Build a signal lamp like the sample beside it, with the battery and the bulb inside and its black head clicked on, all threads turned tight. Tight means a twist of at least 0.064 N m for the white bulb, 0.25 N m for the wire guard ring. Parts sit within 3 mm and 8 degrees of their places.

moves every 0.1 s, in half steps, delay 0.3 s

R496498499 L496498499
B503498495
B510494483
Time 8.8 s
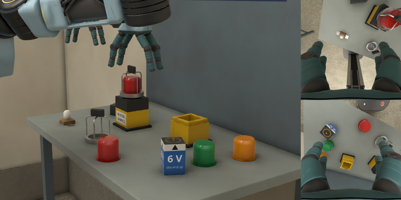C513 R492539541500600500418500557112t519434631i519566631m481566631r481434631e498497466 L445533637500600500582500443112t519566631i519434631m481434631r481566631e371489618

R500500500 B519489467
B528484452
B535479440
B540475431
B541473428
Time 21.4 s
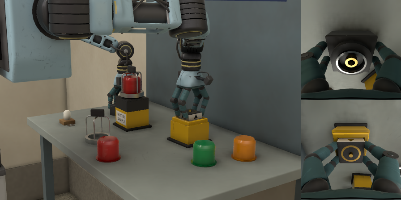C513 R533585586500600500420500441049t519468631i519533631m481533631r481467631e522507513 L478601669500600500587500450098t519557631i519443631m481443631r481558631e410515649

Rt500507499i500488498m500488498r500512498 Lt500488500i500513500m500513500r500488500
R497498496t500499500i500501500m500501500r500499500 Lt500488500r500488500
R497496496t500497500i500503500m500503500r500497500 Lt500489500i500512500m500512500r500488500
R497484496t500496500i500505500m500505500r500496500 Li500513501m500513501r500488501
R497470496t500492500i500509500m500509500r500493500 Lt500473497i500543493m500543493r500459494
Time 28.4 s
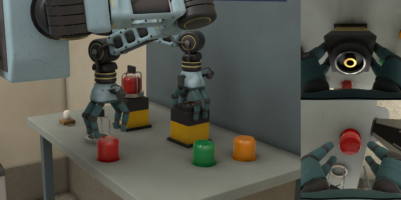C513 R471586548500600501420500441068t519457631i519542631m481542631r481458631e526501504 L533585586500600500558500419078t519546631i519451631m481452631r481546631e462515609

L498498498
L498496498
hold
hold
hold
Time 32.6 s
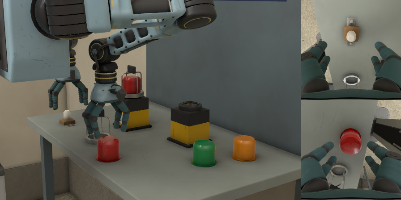C513 R472586549500600500420500441068t519457631i519542631m481542631r481458631e526501504 L430589632500600499583500556098t519557631i519443631m481443631r481557631e359507636

hold
hold
L500514498t500493500i500507500m500506500r500495499
L501530496t500487500i500513500m500512500r500489499
L501544496t500487500i500513500m500512500r500489500
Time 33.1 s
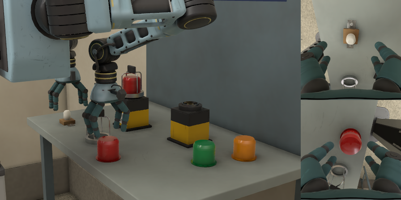C513 R471587549500600500420500441068t519457631i519542631m481542631r481458631e526501504 L430589633500600500581500558098t519557631i519443631m481443631r481557631e358507636

L500546498t500487500i500512500m500512500r500488500
L500542498t500487500i500512500m500512500r500487500
L498532498t500487500i500512500m500512500r500488500
L499518496t500488500i500512500m500512500r500488500
L499508496t500495500i500511500m500512500r500488500
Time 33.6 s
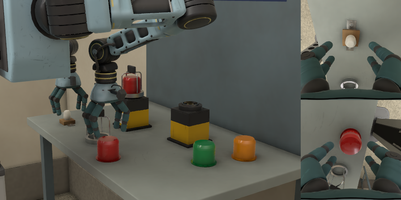C513 R472587549500600500420500441068t519457631i519542631m481542631r481458631e526501504 L430595633500600500581500558071t519543631i519456631m481455631r481546631e361507638

Lt500495500i500505500m500505500r500495500
L500500498i500505500m500505500r500495500
Lt500495499i500508498m500508498r500493498
Lt500483495i500527491m500527491r500473491
Lt500498500i500503500m500504500r500497500
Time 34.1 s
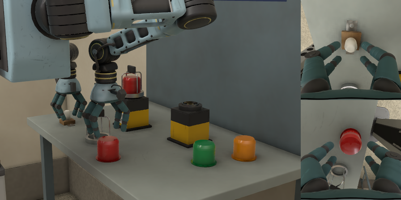C513 R472587549500600500420500441068t519457631i519542631m481542631r481458631e526501504 L430599633500600500581500558041t519528631i519471631m481471631r481529631e363508640

Lt500500502i500499502m500499502r500501502
Lt500504502i500494503m500497504r500503504
Li500497501
Lm500504500r500496500
Li500499500m500505500r500495500
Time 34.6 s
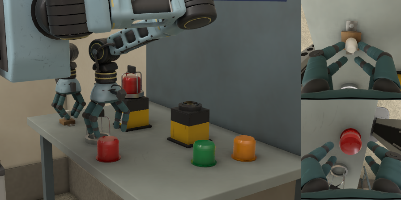C513 R472587549500600500420500441068t519457631i519542631m481542631r481458631e526501504 L430599633500600500581500558025t519522630i519480630m481483629r481518629e363508640

Lt500495499i500507498m500506498r500495498
Lt500489497i500516495m500513495r500487495
Lt500495500i500504500m500501500r500498500
L500490498t500499500m500500501
L499480496500498500500t500494498i500509497m500505498r500495498
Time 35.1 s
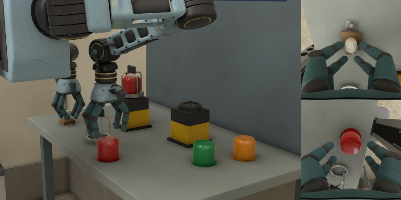C513 R472587549500600500420500441068t519457631i519542631m481542631r481458631e526501504 L430599633500600500581500558028t519523631i519478631m481486631r481515631e363508640

L499460492500492500500t500489495i500519492m500515493r500486493
L499440484500482500500t500487495i500522490m500517491r500483491
L514420465500470500500t500487496i500522491m500515493r500485493
L530406444500460500500t500487496m500514493r500486493
L558406430500456500500
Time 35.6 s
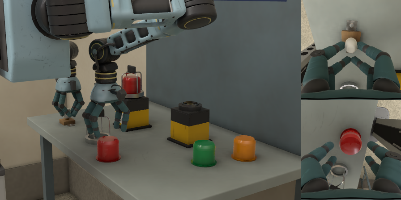C513 R472587549500600500420500441068t519457631i519542631m481542631r481458631e526501504 L430597632500600500581500559020t519518630i519482630m481494628r481507628e362507639

L580414424500452502500
L598424423500452500500
L610432423500452500500e650484562
Re500496500 L616442426500452500500e666476551
L621448427500452500500e675470535
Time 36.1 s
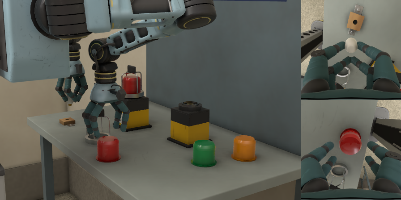C513 R471586549500600500420500441068t519457631i519542631m481542631r481458631e526501504 L435582625500600500567500575019t519518630i519483630m481495628r481506628e365507641

L625454430500452500500
L628458432500452498500
L632462435500452498500
L635466436500450498500
L637472438498450498500
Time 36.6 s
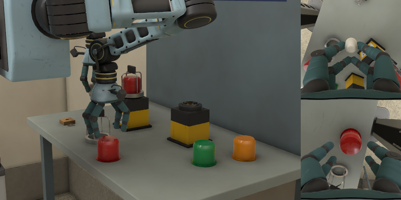C513 R472587549500600500420500441068t519457631i519542631m481542631r481458631e525500504 L459569610499600501536500593019t519518630i519483630m481495628r481506628e396503650

L637476440498450498500
L640480443499452496500e627490440
L640482445499452496500e623492428
L641486451501452496500e617496419
L642490455500452498500e610498411
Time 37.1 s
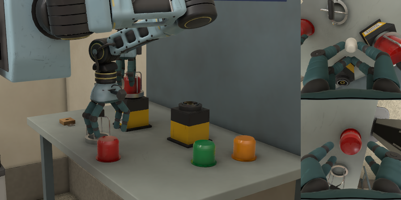C513 R472587549500600500420500441068t519457631i519542631m481542631r481458631e525500505 L483564599499600500507500600019t519518630i519483630m481495628r481506628e426500645

L643498461500452498500e604508401
L642504467499452496500
L634514479501450496500
L619524492501452496500
L591530508501456496500
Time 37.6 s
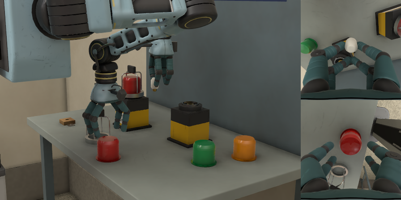C513 R472587548500600500420500441068t519457631i519542631m481542631r481458631e525500505 L513561589498600500472500596019t519518630i519483630m481495628r481506628e449498629

L560532517501464496500
L534524518501476496500
hold
hold
hold
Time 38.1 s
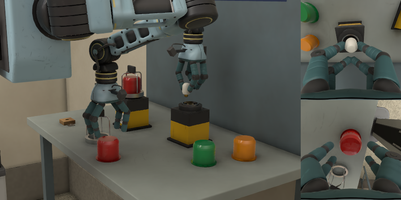C513 R472587548500600500420500441068t519457631i519542631m481542631r481458631e525500504 L535565587499600499445500583019t519518630i519483630m481495628r481506628e462503611

hold
hold
hold
hold
L496498501
hold
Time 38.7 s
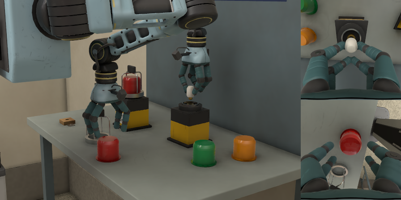C513 R472587548500600500420500441068t519457631i519542631m481542631r481458631e525500504 L537567589500600500440500580019t519518630i519483630m481495628r481506628e463504609

L496500501
L496500501
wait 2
L498502498
L498508498
L498512498
L498514498
L498514498
L496514499
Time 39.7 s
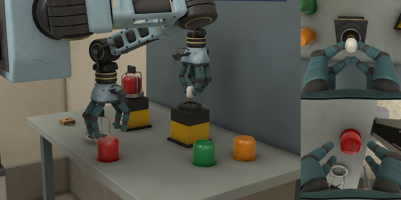C513 R472587548500600500420500441068t519457631i519542631m481542631r481458631e525500504 L537567589500600500440500580019t519518630i519483630m481495628r481506628e463504609

L496514499
L496512501
hold
hold
Li500522490
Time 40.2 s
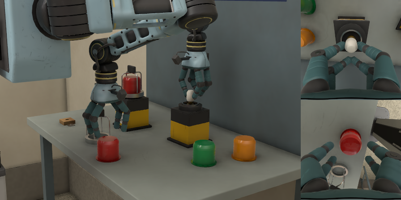C513 R472587548500600500420500441068t519457631i519542631m481542631r481458631e525500504 L537570589500600500440500580019t519518630i519483630m481495628r481506628e463506609

hold
hold
L499500496500528500500
L501500492500560500500
L501500484500600500500
L500500480500630500500
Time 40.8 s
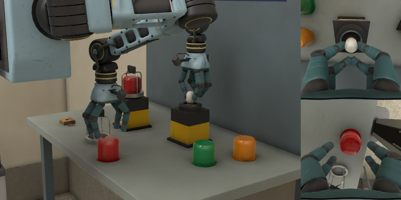C513 R472587548500600500420500441068t519457631i519542631m481542631r481458631e525500504 L537571589500600500440500580019t519518630i519483630m481495628r481506628e463506609

L498500476502650500500
L493500475500658500500
L487500476500662500500
L482500479500664500500
L476500482500664500500
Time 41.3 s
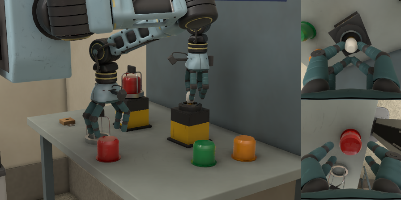C513 R472587548500600500420500441068t519457631i519542631m481542631r481458631e525500504 L538571586500600500488500599019t519518630i519483630m481495628r481506628e464507606

L473500487500664500500
L472500493500664500500
L471500497498664500500
L470498504498666500500
L471498509498664500500
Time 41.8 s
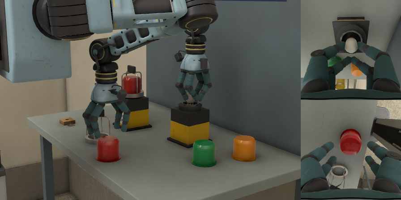C513 R472587548500600501420500441068t519457631i519542631m481542631r481458631e525500504 L535571582500600500588500548019t519518630i519483630m481495628r481506628e463507608

L474498515500664500500
L479500518500664500500
L484500521500664500500
L488500525500664500500
L493500526500664500500
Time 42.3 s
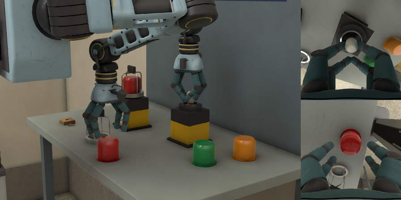C513 R472587548500600501420500441068t519457631i519542631m481542631r481458631e525500504 L530571582500600500582500443019t519518630i519483630m481495628r481506628e461507614

L499500527500666500500
L505498526502666500500
L510498523502664500500
L515498517502664500500
L517500515500662500500
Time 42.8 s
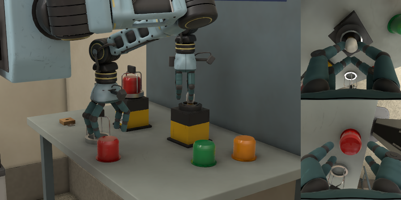C513 R472587548500600500420500441068t519457631i519542631m481542631r481458631e525500504 L529571587500600500487500401019t519518630i519483630m481495628r481506628e459507617

L518500509500648500500
L515500505500624500500
L511498502500584500500
hold
hold
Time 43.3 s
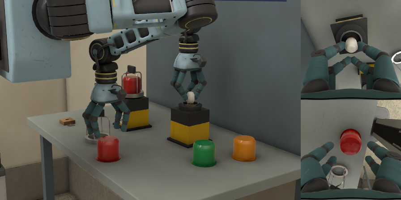C513 R472587548500600500420500441068t519457631i519542631m481542631r481458631e525500504 L532571590500600500406500465019t519518630i519483630m481495628r481506628e460508616

hold
hold
hold
Lt500490497i500517493m500511495r500489495
Lt500497499i500506498m500504498r500496498
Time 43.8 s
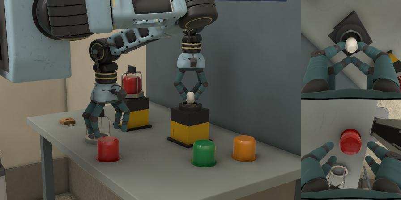C513 R472587548500600500420500441068t519457631i519542631m481542631r481458631e525500504 L533571591500600500400500501019t519518630i519483630m481495628r481506628e461508614

L496498501t500501500i500499500m500499500r500501500
L496498501500496500500t500503500i500497500m500497500r500503500
L492498499500474500500t500505500i500495500m500495500r500505500
L487498498500444500500t500506500i500494500m500487501r500512501
L481498495500406500500t500503500i500496500m500486502r500512502
L479498494502378500500t500499500i500499500m500488502r500510502
L477498488502360500500t500498500r500506501
L479500486500350500500r500504501
L482500481500344498500
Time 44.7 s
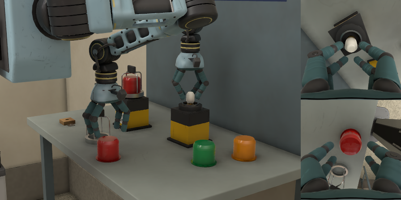C513 R472587548500600500420500441068t519457631i519542631m481542631r481458631e525500504 L532571591500600500401500485031t519525631i519477631m481486629r481515629e460508615

L486500478500344498500
L489498476500342500500m500499500
L495498474500342500500e510494486
L501498473500342500500
L505498475500344500500
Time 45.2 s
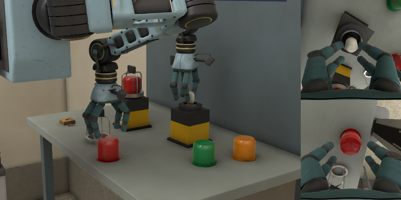C513 R472587548500600500420500441068t519457631i519542631m481542631r481458631e525500504 L529571588500600500464500407030t519523631i519477631m481477631r481523631e459507618

L510500478500344500500
L513500481500344500500
L517500485500344500500
L521498490500342500500
L522498496500342498500
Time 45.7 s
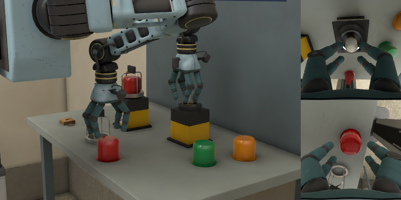C513 R472587548500600500420500441068t519457631i519542631m481542631r481458631e525500505 L529571583500600500563500422030t519523631i519477631m481477631r481523631e460506615

L522498500502344498500
L521498506502344500500
L518500511500344500500
L515500516500344500500
L512500518500344498500
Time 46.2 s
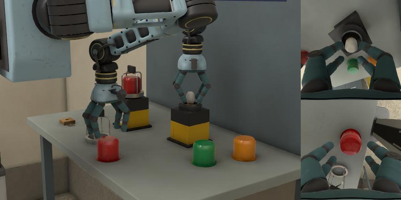C513 R472587548500600500420500441068t519457631i519542631m481542631r481458631e525500505 L534571581500600500599500516030t519523631i519477631m481477631r481523631e463507610

L508498521502344500500
L504498524500342500500
L498498525500342500500
L494498523500346500500
L490498520500360500500
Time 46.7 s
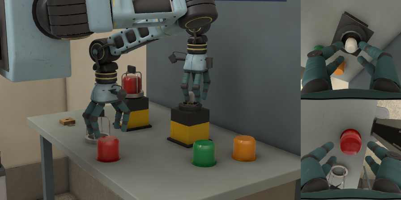C513 R472587548500600500420500441068t519457631i519542631m481542631r481458631e525500505 L537571584500600500536500593030t519523631i519477631m481477631r481523631e464507606

L489498516500382500500
L490498510500420500500
hold
hold
hold
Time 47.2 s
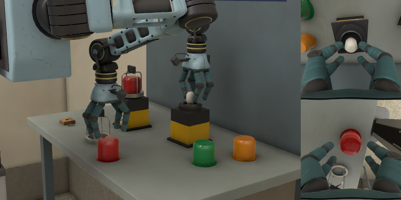C513 R472587548500600500420500441068t519457631i519542631m481542631r481458631e525500504 L537571589500600500442500582030t519523631i519477631m481477631r481523631e463507608

hold
hold
Lt500495500i500505500m500505500r500494500
Lt500498500i500501500m500501500r500498500
Lt500495499i500509498m500509498r500491498
Lt500496500i500504500m500504500r500495500
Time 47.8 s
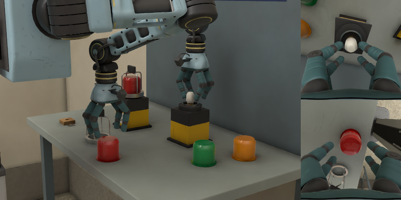C513 R472587548500600500420500441068t519457631i519542631m481542631r481458631e525500504 L536571589500600500428500569030t519523631i519477631m481477631r481523631e463507609

Li500503501
L498498498500504500500t500502501i500497501m500502501r500497501
L499500496500528500500t500502500m500503501
L502500491500556500500t500499500i500502500m500502500r500499500
L506500487500594500500t500492498i500511497m500507497r500492497
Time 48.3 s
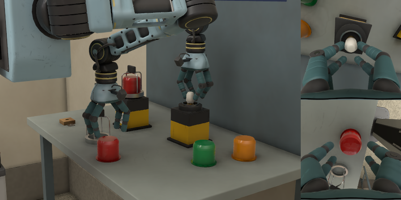C513 R472587548500600500420500441068t519457631i519542631m481542631r481458631e525500505 L536571589500600500428500569022t519519631i519481631m481483630r481516631e463507609

L505500481500622498500t500487496i500520493m500515493r500484493
L502500477500642498500t500484494i500524490m500519491r500480490
L498500476500650498500i500523490m500514493r500486492
L493498475500654500500t500484494i500523490m500512494r500488494
L489498476502656500500
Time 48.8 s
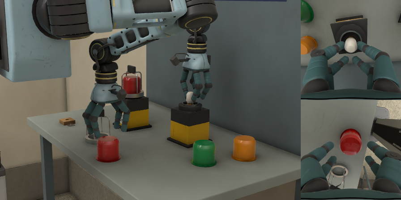C513 R472587548500600500420500441068t519457631i519542631m481542631r481458631e525500505 L537571588499600500461500592020t519518631i519482631m481490628r481508629e464507607

L484500479500656500500
L478498482500658500500
L475498486500656500500
L474500491500656500500
L471500495500656500500
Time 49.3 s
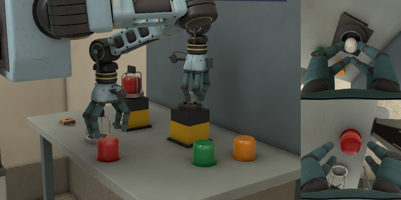C513 R472587548500600500420500441068t519457631i519542631m481542631r481458631e525500505 L537572584500600500549500587019t519517631i519482631m481493627r481505627e464507606

L470500502500656500500
L471498505500658500500
L474498511500656500500
L477498517500656502500
L479500520500656502500
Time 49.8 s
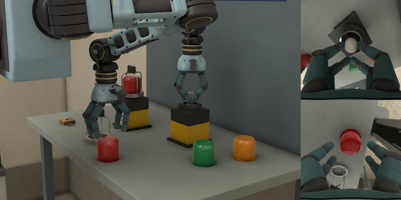C513 R472587548500600501420500441068t519457631i519542631m481542631r481458631e525500504 L533572581500600500600500490019t519517631i519483631m481493627r481505627e462507611

L484500523500656502500
L488500525500656500500
L495500525500656500500
L501500526500658500500
L505500526500658500500
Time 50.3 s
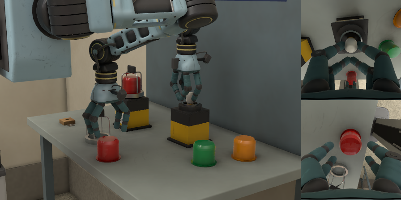C513 R472587548500600501420500441068t519457631i519542631m481542631r481458631e525500504 L529572584500600500541500409019t519517631i519483631m481493627r481505627e460507616

L510498523500658500500
L514498520500656500500
L517498515500654500500
L518500511500638500500
L515500505500618500500
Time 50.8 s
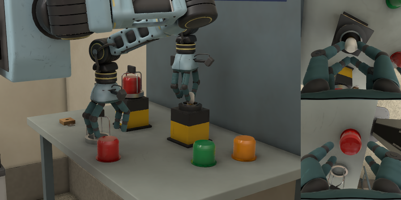C513 R472587548500600500420500441068t519457631i519542631m481542631r481458631e525500504 L529572588500600500450500413019t519517631i519482631m481493627r481505627e459507617

L511498504502580500500
L504498501
hold
L498498500500506500500
hold
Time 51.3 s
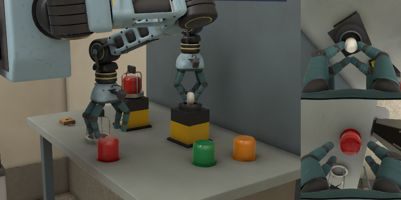C513 R472587548500600500420500441068t519457631i519542631m481542631r481458631e525500504 L533572591500600500400500493019t519517631i519482631m481493627r481505627e460508614

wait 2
Lt500488496i500518493m500509496r500491495
Lt500496499i500506498m500503499r500497499
Lt500501500i500499500m500499500r500501500
L496498501500496500500t500503500i500497500m500497500r500503500
L494498501500472500500t500505500i500495500m500495500r500505500
L488498500500442500500t500506500i500494500m500489502r500513502
L483498497500406500500t500503500i500497500m500489503r500514503
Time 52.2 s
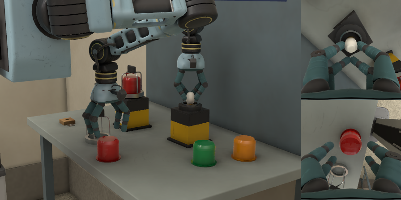C513 R472587548500600500420500441068t519457631i519542631m481542631r481458631e525500504 L533572591500600500400500502020t519518631i519482631m481493628r481505628e461508614

L478498492500378500500m500490503
L477500488500360500500r500507502
L479500484500350500500m500496501r500504501
L482500481500346500500
L485498476500344500500
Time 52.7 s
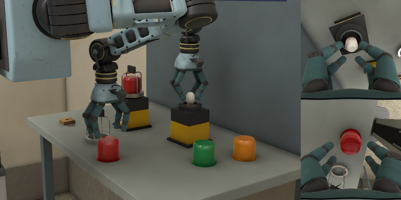C513 R472587548500600500420500441068t519457631i519542631m481542631r481458631e525500504 L531572590500600500408500462032t519524631i519476631m481481630r481519630e460508616

L489498476500342500500m500499500r500501500e503494495
L495498474500342500500e504494491
L500498476500342500500e508494486
L505498475502344500500
L510498478502344500500
